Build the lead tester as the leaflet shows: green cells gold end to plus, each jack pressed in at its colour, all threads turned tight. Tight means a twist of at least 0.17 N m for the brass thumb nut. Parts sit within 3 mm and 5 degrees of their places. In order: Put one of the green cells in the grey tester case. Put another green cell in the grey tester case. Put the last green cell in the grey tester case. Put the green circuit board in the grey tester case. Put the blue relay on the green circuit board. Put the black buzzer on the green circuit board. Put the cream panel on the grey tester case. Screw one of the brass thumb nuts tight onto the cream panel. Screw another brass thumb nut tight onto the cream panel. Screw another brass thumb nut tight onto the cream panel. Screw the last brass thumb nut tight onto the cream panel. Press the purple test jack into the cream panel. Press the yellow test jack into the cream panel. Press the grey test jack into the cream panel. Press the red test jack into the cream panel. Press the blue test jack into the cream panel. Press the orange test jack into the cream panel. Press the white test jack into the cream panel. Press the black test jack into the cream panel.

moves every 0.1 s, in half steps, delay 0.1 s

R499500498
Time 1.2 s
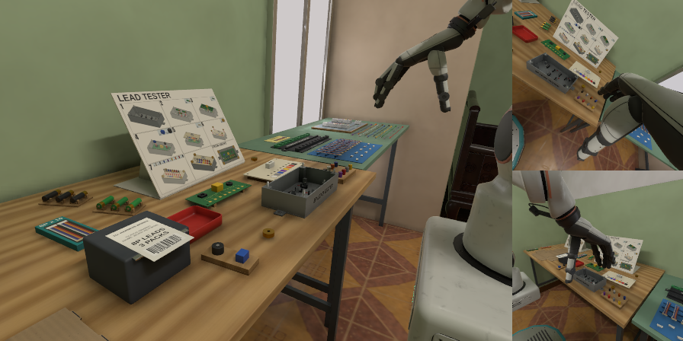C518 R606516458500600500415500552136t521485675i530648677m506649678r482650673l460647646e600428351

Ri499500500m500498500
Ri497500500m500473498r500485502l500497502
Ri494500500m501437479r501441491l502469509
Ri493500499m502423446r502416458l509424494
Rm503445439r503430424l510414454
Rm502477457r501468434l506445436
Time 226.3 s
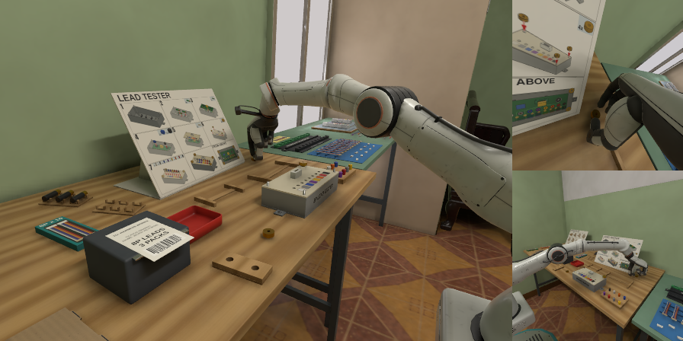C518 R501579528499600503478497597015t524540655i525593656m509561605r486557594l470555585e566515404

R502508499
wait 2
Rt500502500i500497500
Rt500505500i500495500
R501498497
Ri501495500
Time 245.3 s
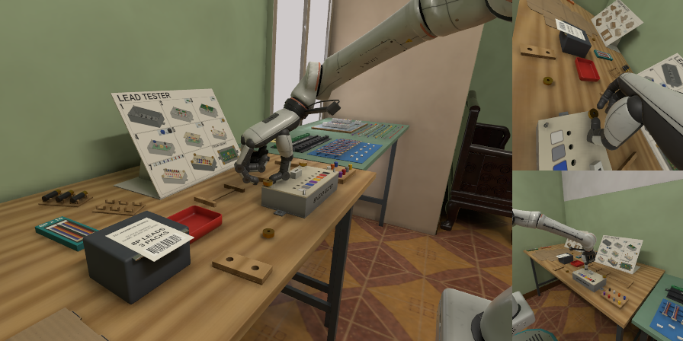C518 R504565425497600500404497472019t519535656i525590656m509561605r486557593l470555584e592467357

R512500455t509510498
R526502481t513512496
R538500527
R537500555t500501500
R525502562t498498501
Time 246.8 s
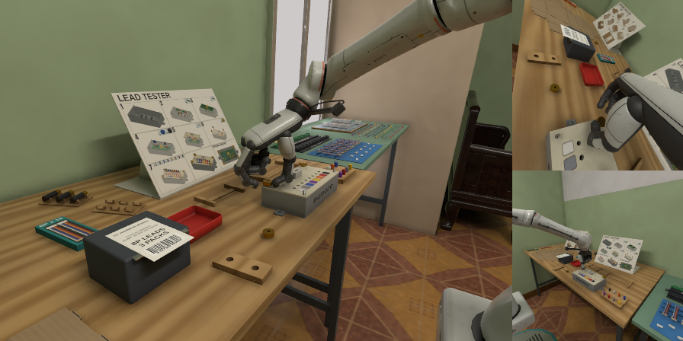C518 R506566418496600499404496472013t525541655i525591656m509561605r486557593l470555584e594466354

R518500533t499500500
hold
Rt498498501
hold
R500500500
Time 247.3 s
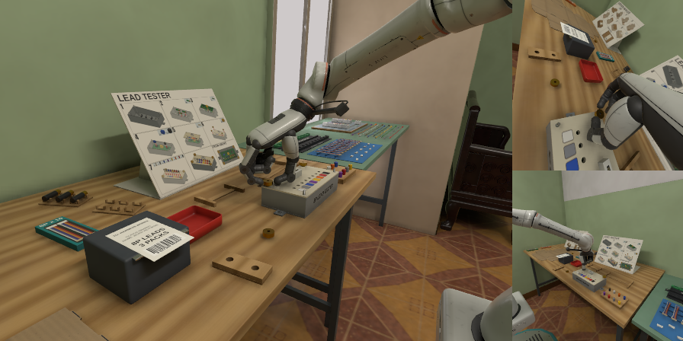C518 R508566423496600499404496472012t525543655i525591656m509561605r486557593l470555584e593467356

R497500504
R497500506
R498500505
hold
hold
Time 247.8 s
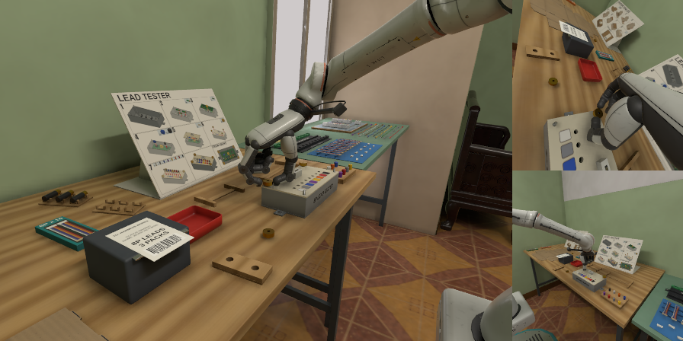C518 R508566425496600499404496472011t525543655i525591656m509561605r486557593l470555584e592467357

Rt500503500i500498500
Rt500505500i501495500
hold
Rt500499500i501495500
Rt500502498i500497498
Rt501510495i501491495m500500497r500500497l500501497
Rt502518492i503485492m500500495r500500496l501500496
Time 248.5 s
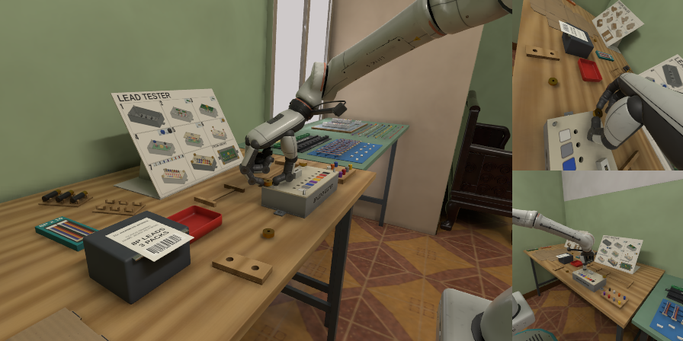C518 R508566425496600499404496472007t525545654i525587656m509561604r486557593l470556584e592467357

Rt502519492i503484492r500500496l501501496
R502496499500502500500t502519492i503483492m500500495r499500496l501501496
R502496499500512500500t501514494i501487494m500500496r499500496
R500496500500522500500t501511496i501489496m500500496r500501496l500501497
R500496500501528502500t501507497i501493497m500500496r500501496l500501497
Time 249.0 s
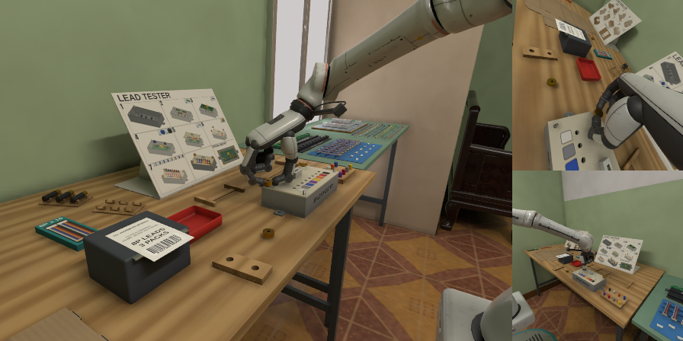C518 R508566425497600499402496480006t524546654i525586656m509562597r486557586l470557577e594466355

R502498499501532502500i501493497m500500496r500501496l500501497
R502498499500532500500t502509497m500500496r500501496l500501497
R502498499502532499500m500501496l500501497
R503498501502532499500t503510497i502492497r499502498
R502498499501532502500t503511496i502491496m500502498l500501499
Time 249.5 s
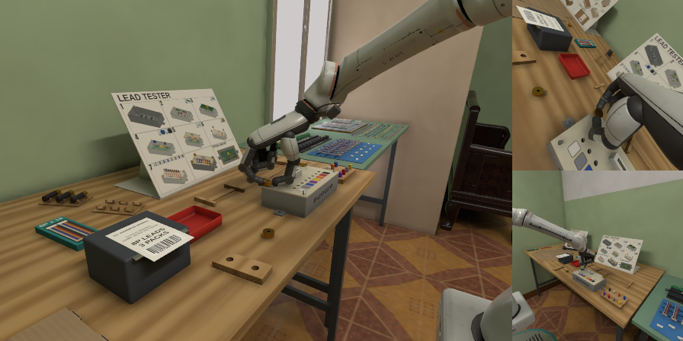C518 R508566425497600500401497511006t523546654i525586656m509562590r486559581l469559573e598464347

R501498497501530502500r499502499
R503498496502530499500t503513495i501489495m500501499
R503498498502532499500t505515494i502487494r500501499
R502498499502532499500t505516494i502486494
R502498499500532500500t506517493i502484493
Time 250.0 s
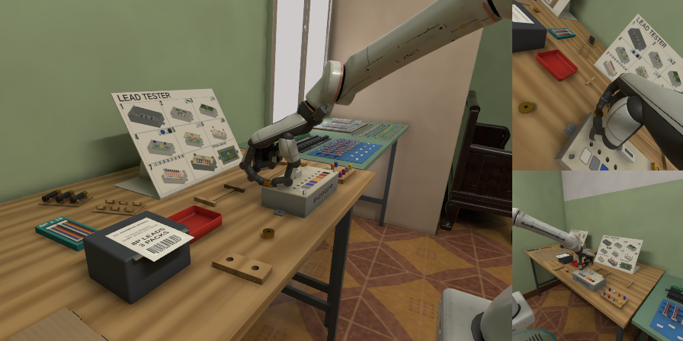C518 R508566425497600502408497540006t521547654i526585656m509564589r486561580l469560572e602463340

R503498498500530500500t507519492i503483492
R503498498502524499500
R502500499502516499500
R502500499500512500500t508519491
R502500499500512500500
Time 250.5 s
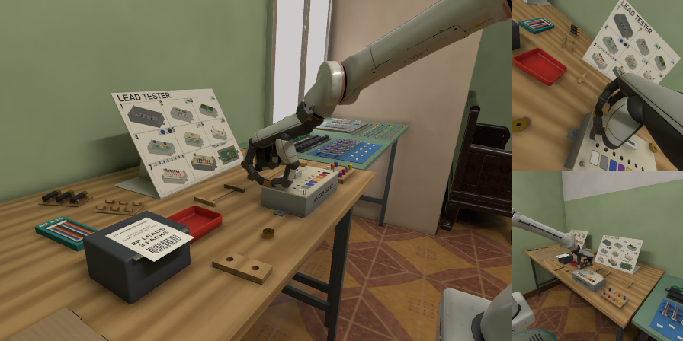C518 R508566425497600502418496557005t521548654i528585656m509564589r486561580l469560572e604463337

R502500499500512500500
R502498499500510500500
R502500499502510499500
R502500499502512499500
R502498499500512500500
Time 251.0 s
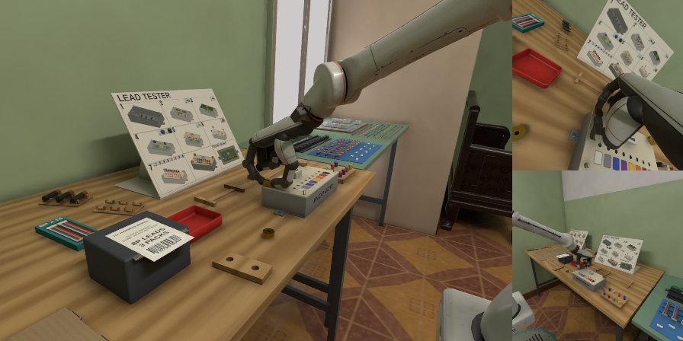C518 R508566425498600503423496564005t520548654i528585656m509564589r486561580l469560572e605463336

R502500499500510500500t510519491i501483491
R502500499500510500500
R502498499500510500500
R502498499500510500500
R502498499500498500500
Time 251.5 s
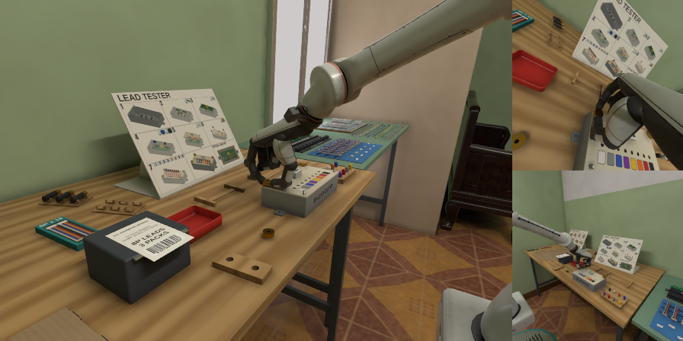C518 R508566424497600503429496570005t520548654i527585656m509564589r486561580l469560572e606463336

hold
Rt511519491i502484492
hold
hold
R503500501t507513495i501489495
Rt501503499i500497499
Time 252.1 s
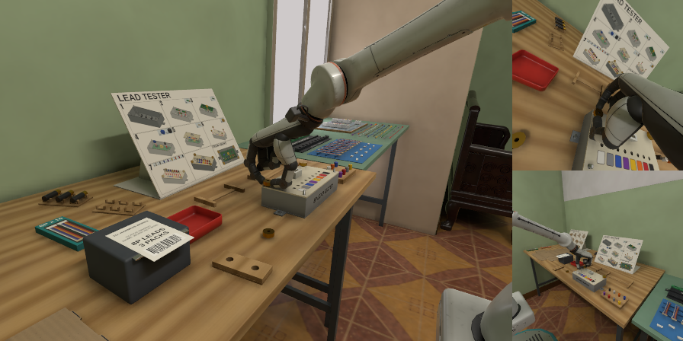C518 R508566424497600503427496568006t521547654i527585656m509564589r486561580l469560572e605463336

R504500500t500499500i500501500
Rt500499500i500501500
R503498501t501498500i500501500
R503496501t501497500i500501500
R503494501t501495500i499504500m500499504r500499502l500499502
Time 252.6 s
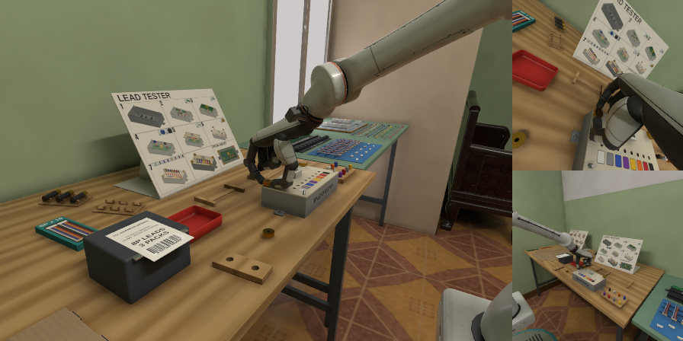C518 R508566424498600503427496568010t521544654i526588657m509564589r486561580l469560572e606463335

R503494501t502496500i498505499m500498509r500496505l501497507
Rt502498500m500497511r500497509l501498505
Rt502500500i499501500m500499510r500499505l501498507
Rm500500507r500500503l501499506
Rr500500503l501498504
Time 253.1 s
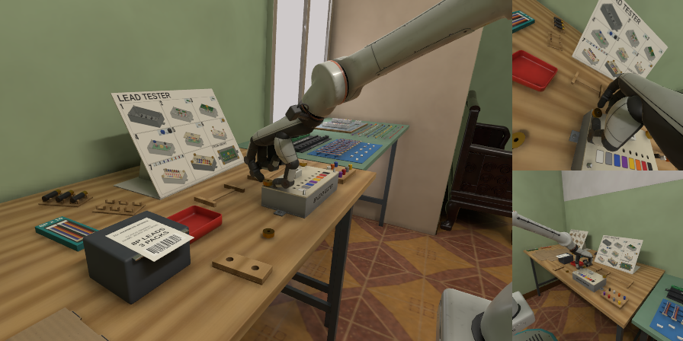C518 R509565425497600503427496568014t524541654i524592656m509561603r486558588l469556581e606463335

R502494499t501499500i500501500m500501502l501500502
R502482499r500500503l501500502
R496468497m500500501r500500503
R473462485500498500500r500500503
R450464471500496500500i500499500
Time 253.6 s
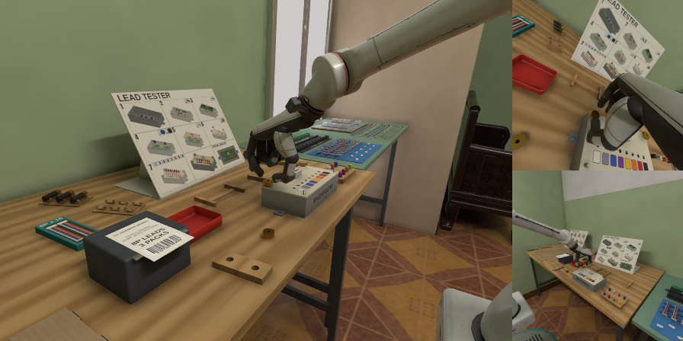C518 R506559423497600503427496568016t524540654i524594656m509562605r486557592l470556585e607463334

R428478457500496500500
R416490451500494500500r500500501
R411498446500494500500
R411498446498494501500
R411498446
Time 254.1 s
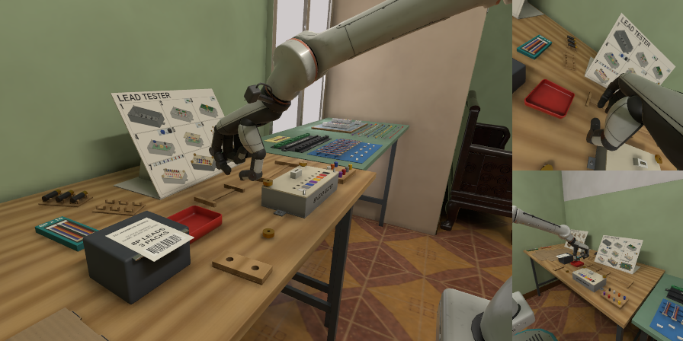C518 R484557410498600503424497565015t524540654i524593656m509561605r486557594l470556585e599463339

R412498448499496503500
R412498448499494503500
R411498446499494503500
R411498446499494503500
R412498448499494503500
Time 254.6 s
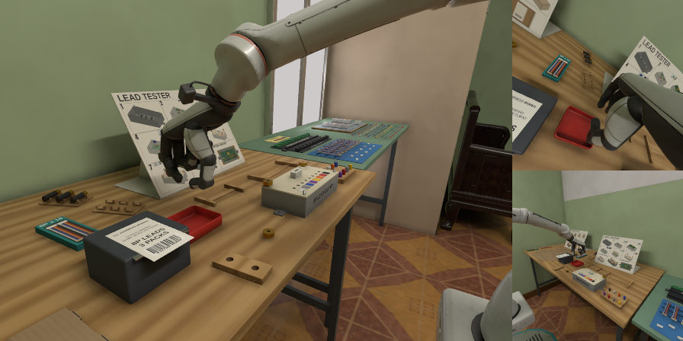C518 R459557395498600503421497561015t524540654i524593656m509561605r486557594l470556585e584466342

R413498450499494503500
R412498448499494503500
R412498448499494503500
R412498448
R414496447499496503500
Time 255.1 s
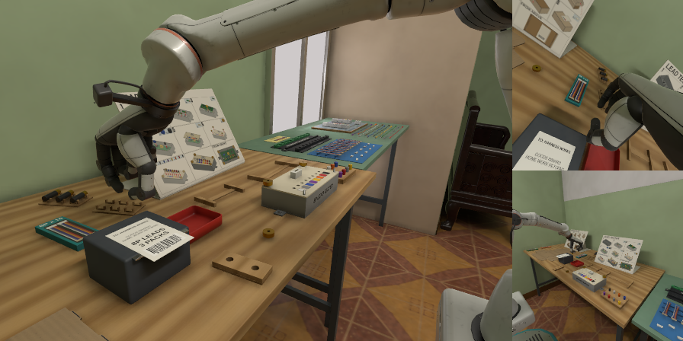C518 R434557380498600502418497557015t524540654i524593656m509561605r486557594l470556585e565474343

R415496449499494503500
R413496450499494503500
R413498450499494503500
R413498450499494503500
R413500450499494503500
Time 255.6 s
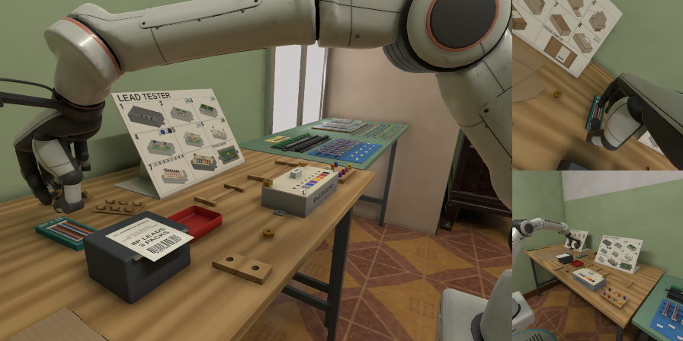C518 R409557365498600502415498553015t524540654i524593656m509561605r486557594l470556585e545489340

R419516453
R430534461500496504500
R451548473500494504500
R473552485
R488544495499498503500
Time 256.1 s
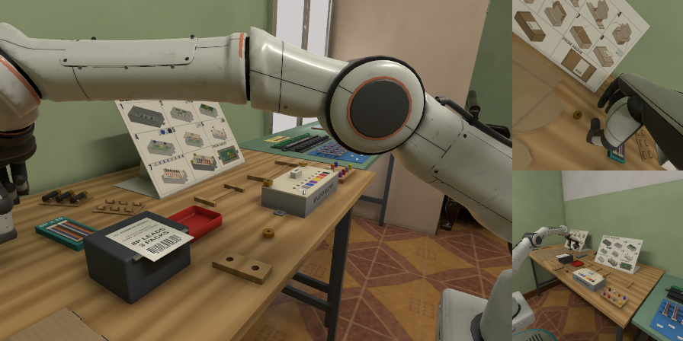C518 R393569355498600502413497549015t524540654i524593656m509561605r486557594l470556585e530508337

R498532501
R502512503
hold
hold
R503498501
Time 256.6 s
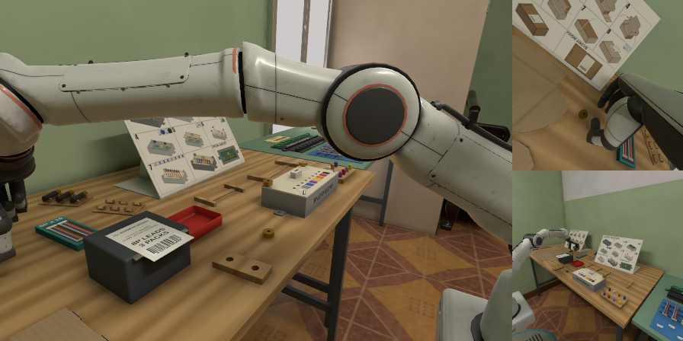C518 R392572355497600502413497549015t524540654i524593656m509561605r486557594l470556585e530508338

hold
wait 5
R504496503
hold
hold
hold
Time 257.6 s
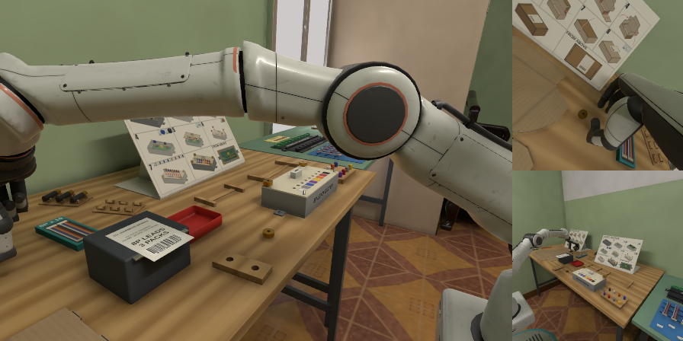C518 R392572356497600502413496549015t524540654i524593656m509561605r486557594l470556585e530508338

R496504484
R491514471500502500500
R491528471
R495536482500502500500
R501530493
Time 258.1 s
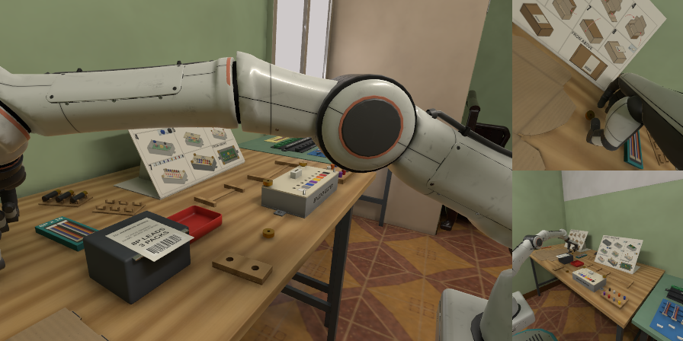C518 R390576351497600502414497550015t524540654i524593656m509561605r486557594l470556585e527512335

R503520498
R503506501
hold
hold
Rt500502500i500497500
Rt500505500i501495500
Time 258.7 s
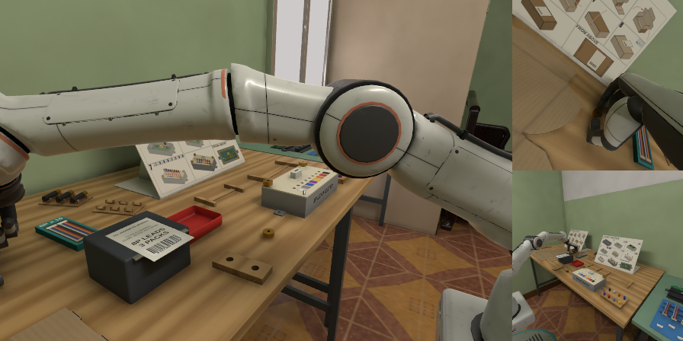C518 R390580350497600502414497550015t524540654i524592656m509561605r486557594l470556585e527512335

hold
Ri501495500
Rt500502500i500495500
Ri499500500
Rt500499499i500499499r500500499l500500499
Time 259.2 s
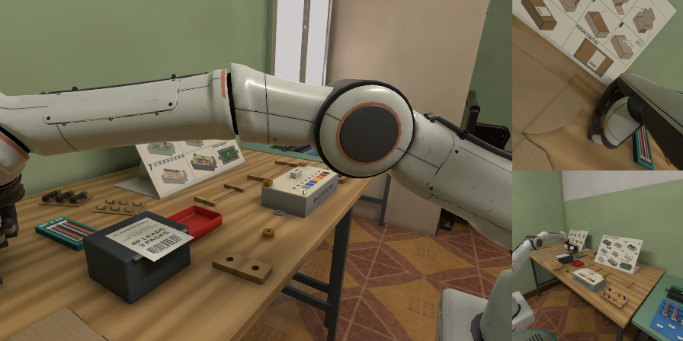C518 R390580350497600502414497550008t524545655i525587657m509561605r486557594l470556585e527512335

Rt500501498i500497498m500500497r500500497l500500497
Rt500503498i501494497m500499495r500500496l501500496
Rr500500496l501501496
Rt501506499i501495499m500500495r500500496l501501496
Rm500500495r500500496l501501496
